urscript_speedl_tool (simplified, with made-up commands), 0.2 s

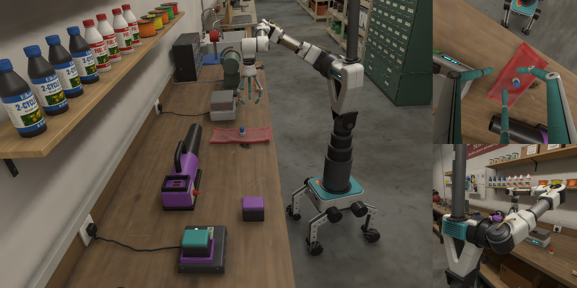R 114 688 1517, -1 100 0, -8 0 -100, 61, tips 0 -37 200, 32 19 199, -32 19 199. Base. Camera 861, -5 53 85, 100 10 0

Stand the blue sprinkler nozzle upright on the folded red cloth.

speedl(in_tool([0.022, -0.042, -0.027, 0.00, 0.00, 0.00]), a=5)
rq_move(165)
set_thumb([0.000, 0.000, 0.000])
set_index([0.000, 0.000, 0.000])
set_middle([0.000, 0.000, 0.000])
set_base([0.000, 0.000, 0.00])
